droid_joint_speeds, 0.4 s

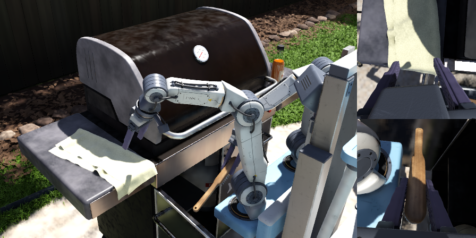R joints -55 -10 138 41 29 113, 411 139 782, 0 56 -83, 100 0 0, 30. L joints 58 1 77 19 85 -47, 553 473 1007, 42 7 -90, 17 -99 1, 61. Torso joints 404. Camera -244 1031 1673, 62 -59 -52, -69 -72 0

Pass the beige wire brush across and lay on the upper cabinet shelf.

[0.00, -0.03, -0.03, -0.08, 0.05, 0.09, 0.76, 0.00, 0.01, -0.07, 0.00, 0.05, 0.02, 0.24, -0.090]
